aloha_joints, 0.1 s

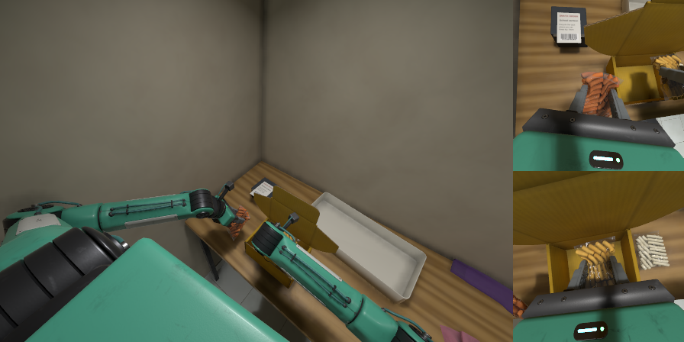R joints 38 -4 -79 89 5 -98 86, 484 147 153, 51 -8 -86, -15 -99 0, 43. L joints -6 65 -24 122 39 -46 -158, 475 345 180, 54 -23 -81, -40 -92 0, 42. Torso joints 845. Base. Camera 125 47 842, 63 38 -68, 52 -85 0
[-0.100, 1.129, -0.426, 2.124, 0.678, -0.811, -2.755, 0.38, 0.657, -0.069, -1.377, 1.546, 0.087, -1.711, 1.506, 0.39, 0.845, 0.000, 0.000, 0.000]

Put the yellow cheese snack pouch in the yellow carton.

[-0.102, 1.130, -0.425, 2.125, 0.678, -0.809, -2.754, 0.38, 0.641, -0.062, -1.341, 1.444, 0.134, -1.611, 1.463, 0.38, 0.845, 0.000, 0.000, 0.000]
